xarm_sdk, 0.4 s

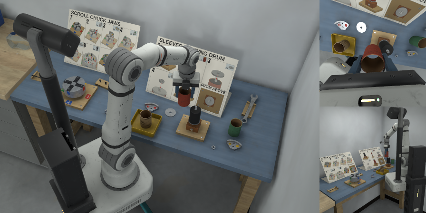R 452 99 1086, 0 0 -100, 79 -61 0, 55. Base. Camera -233 -716 2203, 37 55 -75, 84 -55 1
arm.set_servo_cartesian([452.3, 98.6, 1086.2, -179.8, 0.1, 52.6])
arm.set_gripper_position(422)
base.move(0.0, 0.0, 0.0)

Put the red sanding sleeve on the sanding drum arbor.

arm.set_servo_cartesian([490.5, 55.5, 1074.2, -180.1, 0.1, 53.5])
arm.set_gripper_position(404)
base.move(-0.2, 0.0, 0.0)
